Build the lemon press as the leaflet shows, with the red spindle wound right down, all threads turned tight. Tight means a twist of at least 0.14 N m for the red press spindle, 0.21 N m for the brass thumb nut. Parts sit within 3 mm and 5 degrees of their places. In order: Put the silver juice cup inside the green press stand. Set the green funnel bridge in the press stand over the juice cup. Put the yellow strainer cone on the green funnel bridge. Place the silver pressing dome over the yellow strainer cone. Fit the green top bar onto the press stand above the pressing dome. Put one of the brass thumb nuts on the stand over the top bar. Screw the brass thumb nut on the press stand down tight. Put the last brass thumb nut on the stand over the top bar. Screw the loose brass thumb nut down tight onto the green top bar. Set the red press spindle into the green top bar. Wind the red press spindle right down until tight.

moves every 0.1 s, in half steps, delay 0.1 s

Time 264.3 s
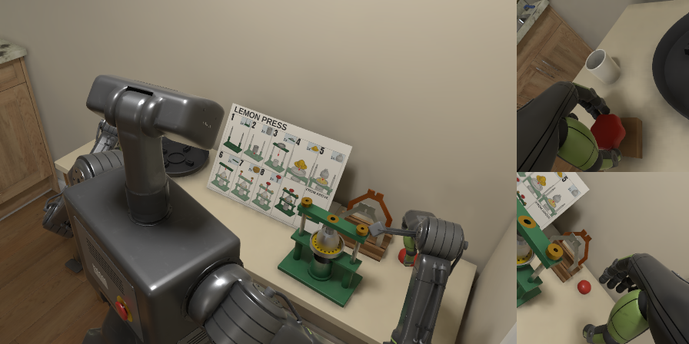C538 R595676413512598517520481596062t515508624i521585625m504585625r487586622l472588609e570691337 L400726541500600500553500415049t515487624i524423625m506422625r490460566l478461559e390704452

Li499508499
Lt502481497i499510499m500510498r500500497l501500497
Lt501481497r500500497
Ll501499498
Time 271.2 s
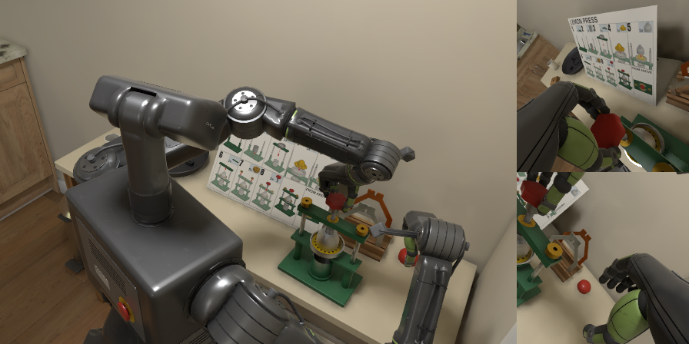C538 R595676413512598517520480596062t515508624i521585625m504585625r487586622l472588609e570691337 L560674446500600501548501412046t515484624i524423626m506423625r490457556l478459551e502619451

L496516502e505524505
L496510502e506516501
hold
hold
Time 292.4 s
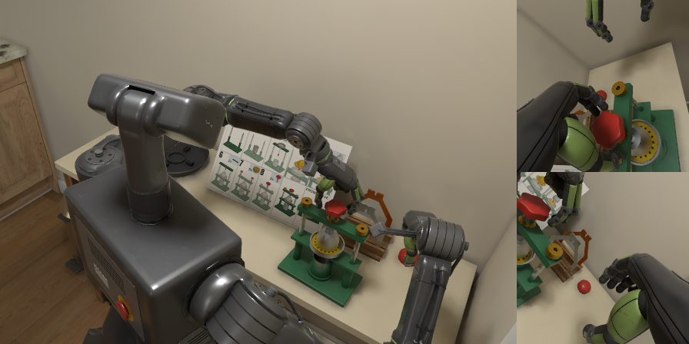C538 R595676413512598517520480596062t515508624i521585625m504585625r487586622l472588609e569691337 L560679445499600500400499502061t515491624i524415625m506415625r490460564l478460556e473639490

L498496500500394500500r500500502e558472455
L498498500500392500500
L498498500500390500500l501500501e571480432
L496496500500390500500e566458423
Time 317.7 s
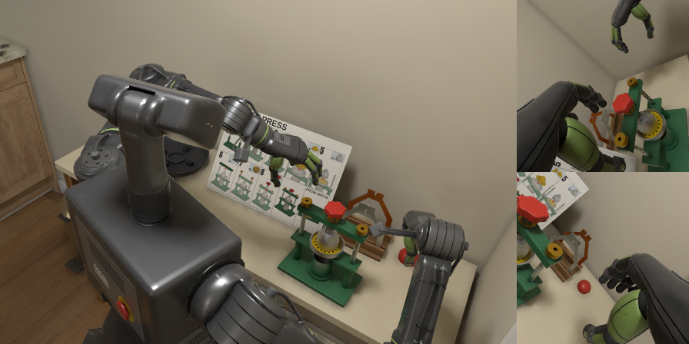C538 R595676413512598517520481596062t515508624i521585625m504585625r487586622l472588609e569691337 L534664449526596507404526508075t516498624i523408626m506408626r490460566l478461559e441632500

hold
hold
hold
hold
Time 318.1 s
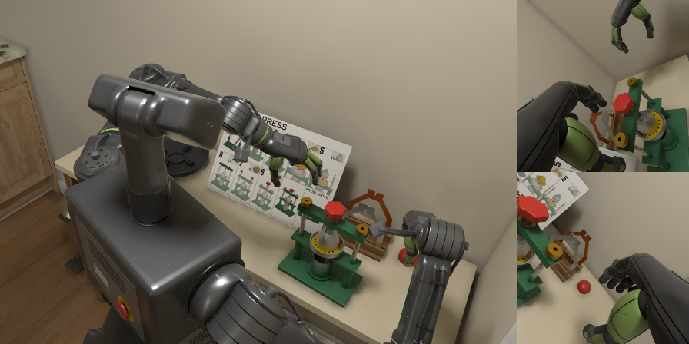C538 R595676413512598517520481596062t515508624i521585625m504585625r487586622l472588609e569691337 L534664449526596507404526508075t516498624i523408626m506408626r490460566l478461559e441632500

done
